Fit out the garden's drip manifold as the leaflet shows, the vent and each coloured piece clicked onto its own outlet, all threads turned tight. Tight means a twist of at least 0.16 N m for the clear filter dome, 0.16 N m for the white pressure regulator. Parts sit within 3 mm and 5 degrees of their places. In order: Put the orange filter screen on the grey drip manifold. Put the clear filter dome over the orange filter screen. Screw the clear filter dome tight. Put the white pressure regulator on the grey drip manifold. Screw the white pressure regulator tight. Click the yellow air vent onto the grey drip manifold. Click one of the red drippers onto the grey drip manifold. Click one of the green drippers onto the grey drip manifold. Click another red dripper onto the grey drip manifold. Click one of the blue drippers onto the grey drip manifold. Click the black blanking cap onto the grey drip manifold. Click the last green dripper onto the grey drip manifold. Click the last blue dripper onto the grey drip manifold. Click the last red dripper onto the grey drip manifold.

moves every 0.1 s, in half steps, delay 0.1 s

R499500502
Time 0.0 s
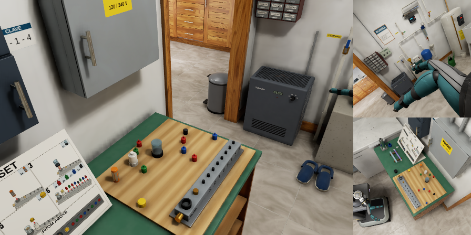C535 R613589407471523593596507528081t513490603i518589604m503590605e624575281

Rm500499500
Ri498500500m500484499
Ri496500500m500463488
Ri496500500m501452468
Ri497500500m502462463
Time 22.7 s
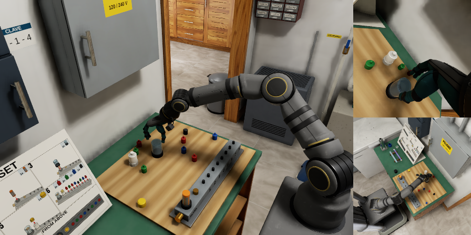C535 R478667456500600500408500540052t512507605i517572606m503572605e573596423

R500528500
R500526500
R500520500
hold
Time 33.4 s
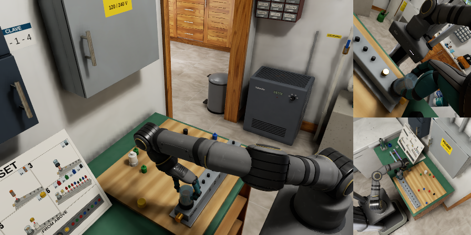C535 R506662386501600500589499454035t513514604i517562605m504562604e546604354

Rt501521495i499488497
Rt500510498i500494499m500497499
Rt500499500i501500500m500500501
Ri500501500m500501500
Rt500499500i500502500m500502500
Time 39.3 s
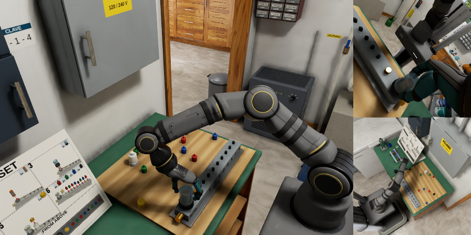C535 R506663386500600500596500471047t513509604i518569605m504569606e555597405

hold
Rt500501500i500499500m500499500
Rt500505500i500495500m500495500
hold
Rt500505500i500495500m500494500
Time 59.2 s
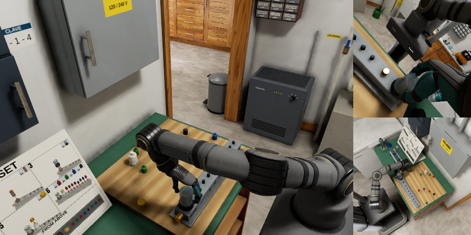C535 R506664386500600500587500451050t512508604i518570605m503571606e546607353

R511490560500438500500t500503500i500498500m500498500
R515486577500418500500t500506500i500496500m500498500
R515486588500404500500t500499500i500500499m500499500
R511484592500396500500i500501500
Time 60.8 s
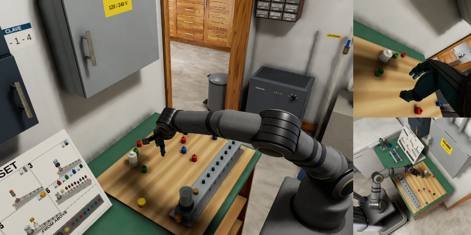C535 R482661436502600499462501593044t513511604i518568605m503568605e553590364

R384508532500408504500
R392506529500416506500
R416504523498434506500
R441502520498452506500
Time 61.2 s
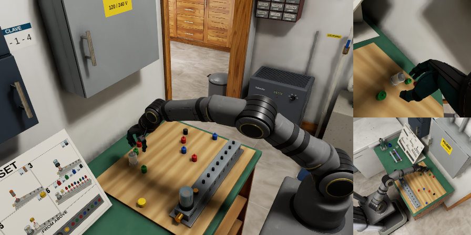C535 R461663441502600501418501557044t513511604i518568605m503568605e549595387

R468500511499474504500
R486500503499488504500
hold
hold
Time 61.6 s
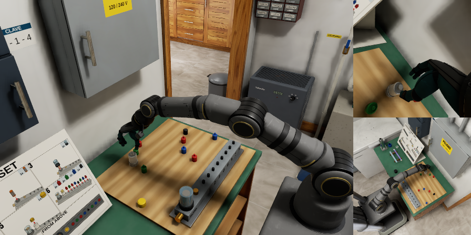C535 R455664443501600500409500542044t513511604i518568605m503568605e547602396

hold
R502518501
R502538501
R504548501
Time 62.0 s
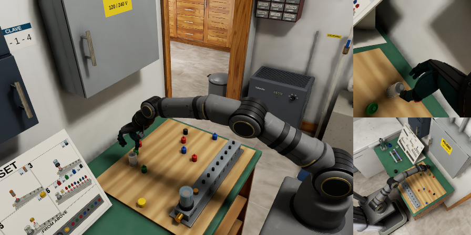C535 R455666443500600500409500542044t513511604i518568605m503568605e547602396

R501546503
R502540501
R502534501
R502520501
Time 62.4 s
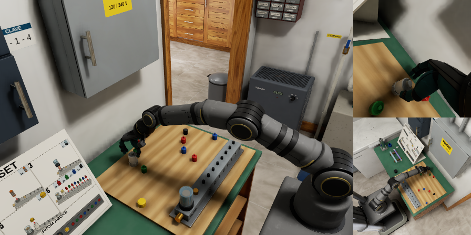C535 R455674443500600500409500542044t513511604i518568605m503568605e546605397

hold
hold
hold
R495484507500504500500
R488468515500508500500
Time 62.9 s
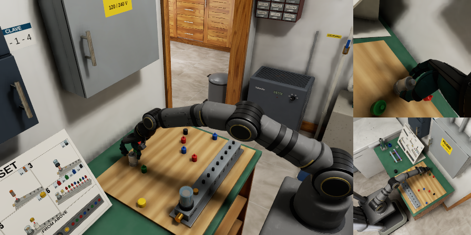C535 R456676443500600500409500542044t513511604i518568605m503568605e546606398

R480452524500512500500
R478446530500514500500
R478450528500512500500
R484462519500508500500
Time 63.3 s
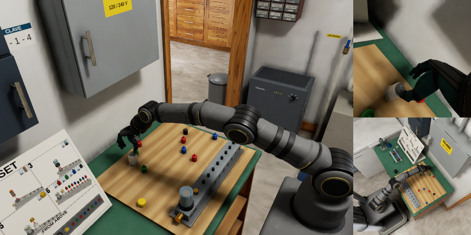C535 R452669447500600500412500548044t513511604i518568605m503568605e544610398

R491478512
hold
R501496503500502500500
hold
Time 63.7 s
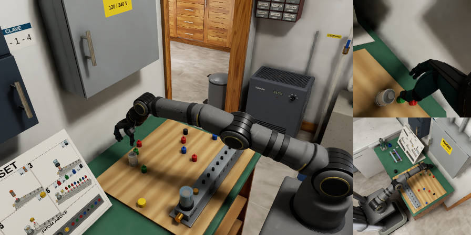C535 R450664449500600500414500551044t513511604i518568605m503568605e543617401

hold
R505494493
R512492485500498500500
R521506474
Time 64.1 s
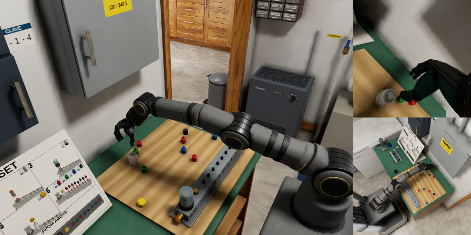C535 R450664449500600500415500552044t513511604i518568605m503568605e543616401

R527528470500496500500
R523540475
R515538484
R509534493
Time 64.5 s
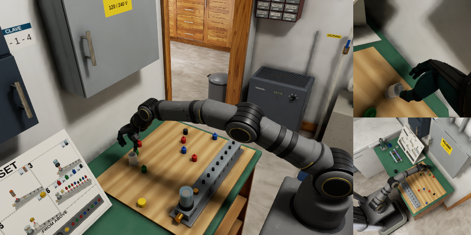C535 R454667444500600500414500550044t513511604i518568605m503568605e545605395

R506532496
R503530499
R502528501
hold
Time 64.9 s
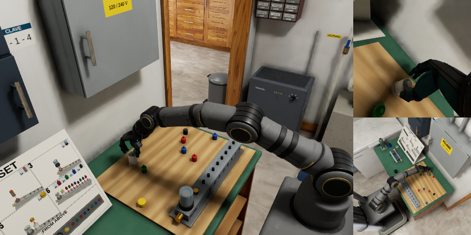C535 R455674443500600500414500550044t513511604i518568605m503568605e545605395

R502506501
hold
hold
Rt500503500i500497500m500497500
Rt500505500i500495500m500495500
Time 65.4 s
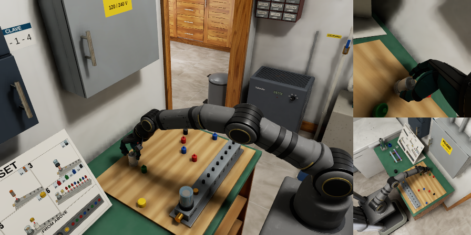C535 R455676443500600500414500550044t513511604i518568605m503568605e545606395

Ri500495500
Rt500505500i500495500m500495500
Rt500504500i500495500m500495500
Rt500504500i500495500m500495500
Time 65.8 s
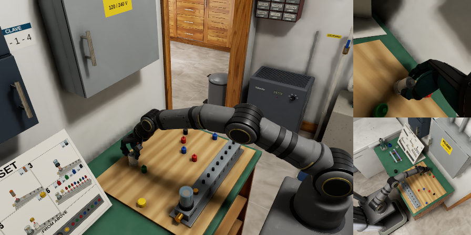C535 R455676443500600500414500550033t513516604i518562605m503562605e545606395

Rt500504500i500495500m500495500
Rt500504500i500495500m500495500
Rt500503500i500498500m500499500
Rt500511498i499494499m500498499
Rt501519495i499490497m501496498
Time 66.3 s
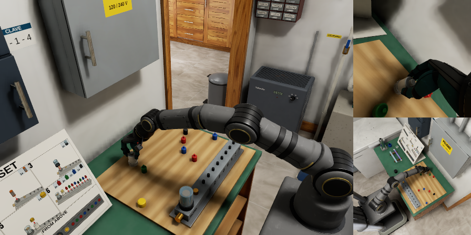C535 R455676443500600500414500550026t513519605i518558606m503558605e545606395

Rt502521494i499488496m501494498
R502496501t502521493i500485495m501491497
R502482501
R506462496500496500500t502520494
R524446482500490500500i499486496
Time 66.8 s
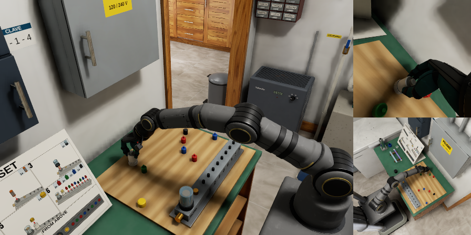C535 R456674443500600500414500550025t513520604i519557605m504558605e545606395

R545440466499484502500
R570450448499478502500
R583468436500472500500
R592480429501468498500
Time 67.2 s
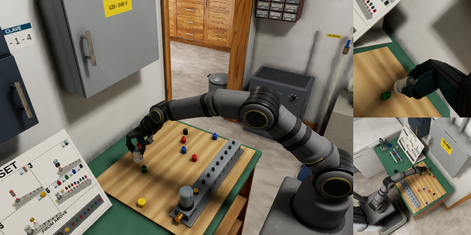C535 R465665436499600500409499540025t513520604i519557605m504557605e552593393

R593484427499468497500e584428488
R595484428499468497500e584438488
R595484428498468499500e584446488
R594484430498466499500
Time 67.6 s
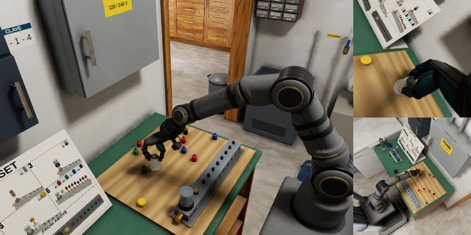C535 R482662422500600501402499521025t513520604i519557605m504557605e568578390

R592486429499466497500
R592486429499468497500
R592486429499468497500
R588486434498470499500
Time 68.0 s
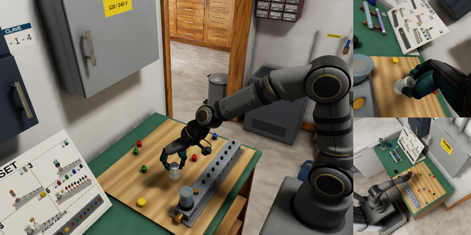C535 R499659408500600501400500500025t513520604i519557605m504557605e584570386

R577490440498472499500
R556500455498480499500
R534512473499486497500
R517512489
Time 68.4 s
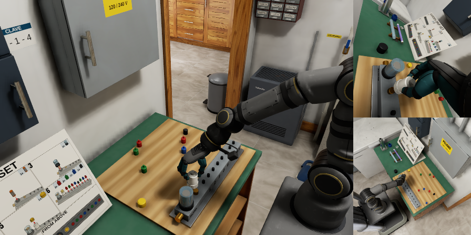C535 R512658398499600501401499484025t513520604i519557605m504557605e596567378

hold
hold
R499500502
Rt503521494
hold
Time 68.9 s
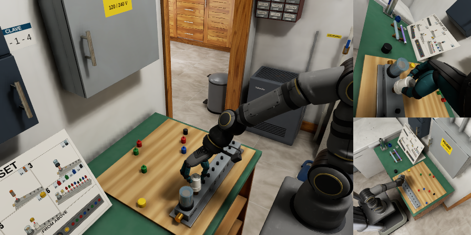C535 R513659397500600500402500482025t513520604i519557605m504557605e596567377

hold
hold
hold
R497500501
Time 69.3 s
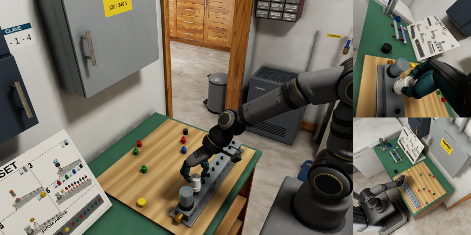C535 R513659397500600500402500482025t514520604i519557605m504557605e596567377

hold
hold
hold
R505506504
R507512505
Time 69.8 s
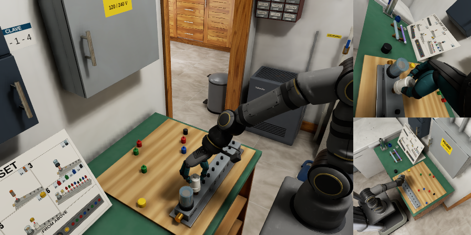C535 R513659397500600500402500482025t514520604i519557605m504557605e596567377

R507518505
R501518503
R499516502
R499514502
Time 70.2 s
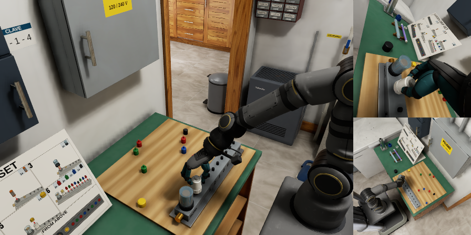C535 R514662398500600500402500482025t514520604i519557605m504557605e595567378

R501510503
hold
hold
hold
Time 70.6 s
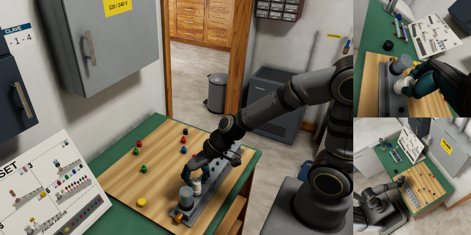C535 R514664398500600500402500482025t514520604i519557605m504557605e594567379

R499502502500520500500
R499504502500540500500
R502504501500550500500
R501504503500548500500
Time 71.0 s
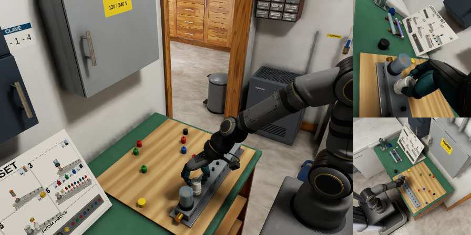C535 R514664398500600500400500498025t514520604i519557605m504557605e595567378

R501504503500546500500
R501502503500546500500
R499502502499546502500
R499502502499548502500
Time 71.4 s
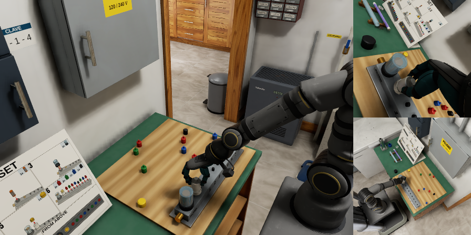C535 R514664398500600500404500527024t514520604i519557605m504557605e597567375

R499502502500550500500t501521494m500493498
R499502502500552500500
R499502502500558500500
R500502504500576500500
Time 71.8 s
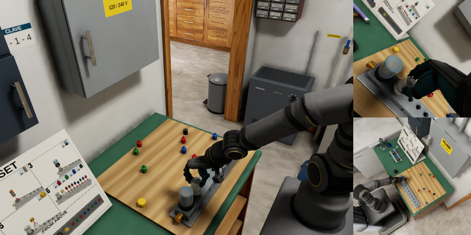C535 R514664398500600500417500556025t513520604i519557605m504557605e594568363

R500502504500592500500
R501504503500602500500
R501504503500598500500
R501504503500582500500
